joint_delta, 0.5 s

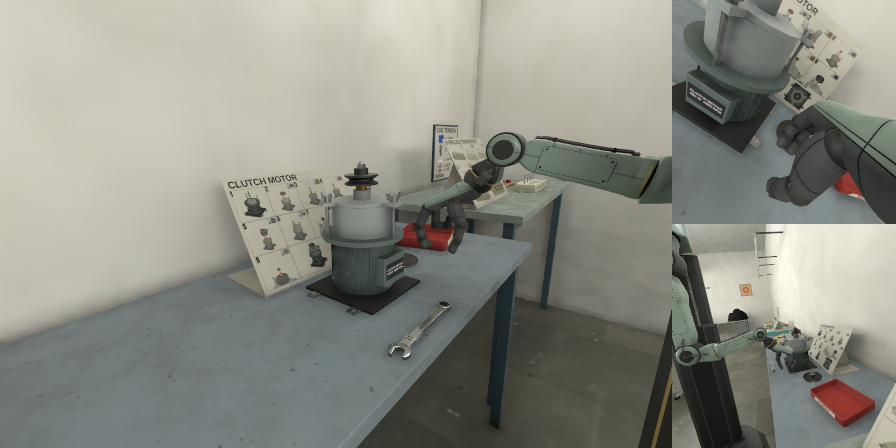R joints -76 -6 109 1 -66 3, 171 457 89, -4 3 -100, 29 96 2, 48, tips 19 23 148, 31 90 150, 8 90 150, -13 48 80. Torso joints 705. Base. Camera -614 366 337, 88 42 -24, 42 -91 -4

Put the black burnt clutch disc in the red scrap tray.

R546668293502534453501t500501500i500500500m500500500r500501499 B500500500
